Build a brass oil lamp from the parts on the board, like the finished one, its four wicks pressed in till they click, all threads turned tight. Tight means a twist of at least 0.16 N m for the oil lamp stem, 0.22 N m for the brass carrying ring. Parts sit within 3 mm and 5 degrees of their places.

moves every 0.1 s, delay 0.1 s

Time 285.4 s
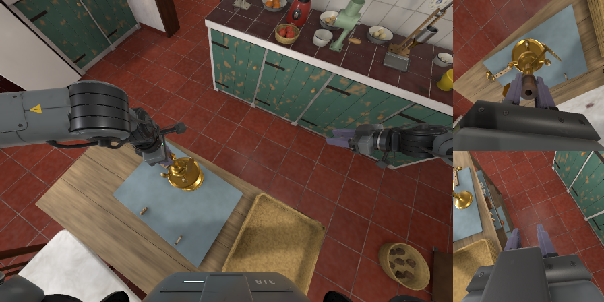C569 R601629315454577545570500572036e648564211 L451625292500600500527500404028e387531263 E500569

L500524500
L500518500e501507505
L500510500e501502502
hold
hold
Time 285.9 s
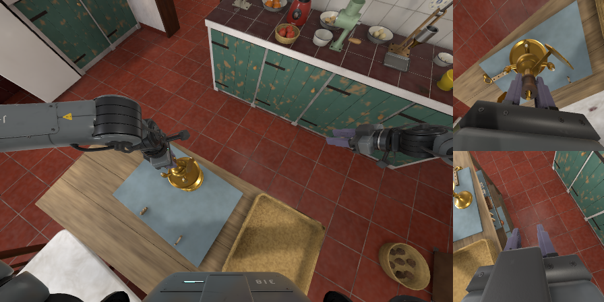C569 R601629315454577545570500572036e648564211 L451635291500600500527500404028e388536266 E500569

hold
L500500500500500500516
hold
hold
hold
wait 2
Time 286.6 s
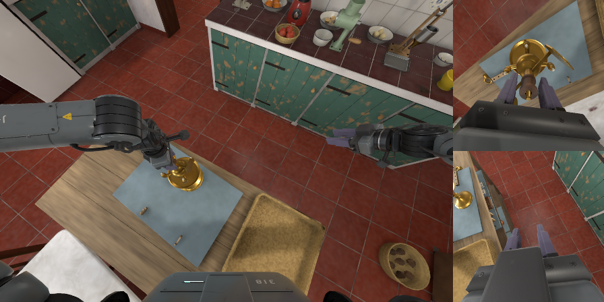C569 R601629315454577545570500572036e648564211 L451635291500600500527500404044e388535266 E500569

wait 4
L500486500
L498470501500500500518
L491460505500501500500
L482458510500502500500
L469469519500503500500e485490478
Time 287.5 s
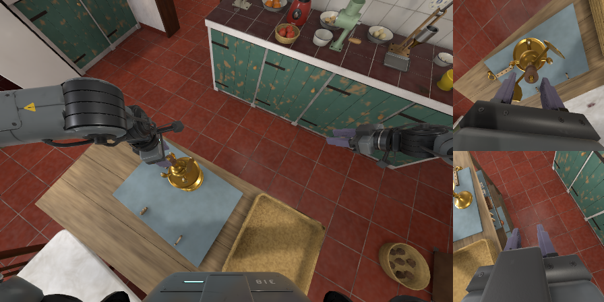C569 R601629315454577545570500572036e648564211 L448621293500600501526500404058e386531261 E500569

L459486525500503500500e484499482
L457509526500503500500e486510491
L461528524500504500500
L463539522500504501500
L464542521500504501500
